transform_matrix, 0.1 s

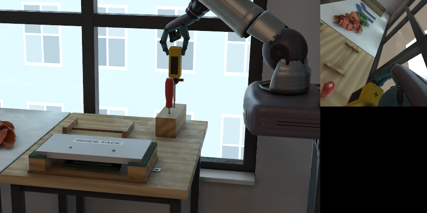R 409 -422 274, 0 0 -100, 100 -7 0, 36, tips 14 19 125, 23 69 126, 6 70 126, -10 43 56, -22 42 51. Base. Camera 156 1413 596, 16 -95 -27, -99 -17 2
matrix: 0.069 0.998 0.003 0.409 0.998 -0.069 -0.003 -0.422 -0.003 0.003 -1.000 0.274; gripper: 0.036; thumb: 0.014 0.019 0.125; index: 0.023 0.069 0.126; middle: 0.006 0.070 0.126; ring: -0.010 0.043 0.056; little: -0.022 0.042 0.051
base: 0.000 0.000 0.000

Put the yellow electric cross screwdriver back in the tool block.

matrix: 0.069 0.998 0.003 0.409 0.998 -0.069 -0.003 -0.422 -0.003 0.003 -1.000 0.256; gripper: 0.021; thumb: 0.017 0.055 0.112; index: 0.022 0.054 0.121; middle: 0.005 0.050 0.117; ring: -0.011 0.042 0.056
